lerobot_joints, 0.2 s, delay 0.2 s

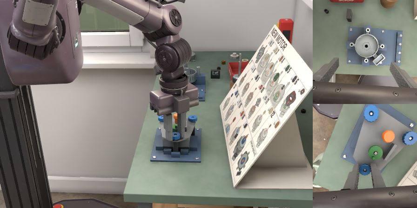R joints -26 134 15 122 -53 24 -151, 409 -312 68, 0 0 -100, 89 45 0, 24. L joints 142 47 -125 131 -66 13 -19, 429 167 146, 29 -5 -95, -16 -99 0, 110. Torso joints 631. Base. Camera 363 -1192 571, 0 90 -43, 100 -2 -4
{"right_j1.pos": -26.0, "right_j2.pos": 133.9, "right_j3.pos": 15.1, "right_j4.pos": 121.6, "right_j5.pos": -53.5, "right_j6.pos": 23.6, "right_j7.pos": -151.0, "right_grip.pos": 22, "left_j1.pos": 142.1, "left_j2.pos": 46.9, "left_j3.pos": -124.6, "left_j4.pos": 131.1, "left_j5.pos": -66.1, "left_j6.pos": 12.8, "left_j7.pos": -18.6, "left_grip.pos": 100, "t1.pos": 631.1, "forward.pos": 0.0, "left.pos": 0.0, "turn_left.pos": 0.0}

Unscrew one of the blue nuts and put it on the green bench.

{"right_j1.pos": -26.3, "right_j2.pos": 133.4, "right_j3.pos": 15.9, "right_j4.pos": 121.4, "right_j5.pos": -54.4, "right_j6.pos": 23.3, "right_j7.pos": -151.5, "right_grip.pos": 35, "left_j1.pos": 142.1, "left_j2.pos": 46.9, "left_j3.pos": -124.6, "left_j4.pos": 131.1, "left_j5.pos": -66.1, "left_j6.pos": 12.8, "left_j7.pos": -18.6, "left_grip.pos": 100, "t1.pos": 631.1, "forward.pos": 0.0, "left.pos": 0.0, "turn_left.pos": 0.0}
